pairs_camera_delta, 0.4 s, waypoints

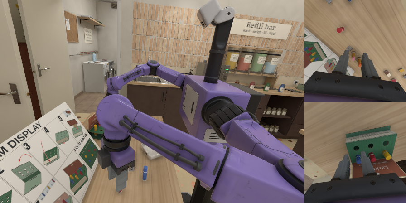R -272 84 880, -27 89 37, -16 34 -93, 31. L -99 221 398, -9 93 35, 65 32 -68, 35. Base. Camera 512, 9 -93 -36

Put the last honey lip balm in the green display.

R: position x=+172 y=+16 z=+5 rotation rx=-2.7 ry=+5.9 rz=-15.8 grip=+5 | L: position x=+0 y=+0 z=+0 | base forward=+0 left=+0 turn_left=+0.0
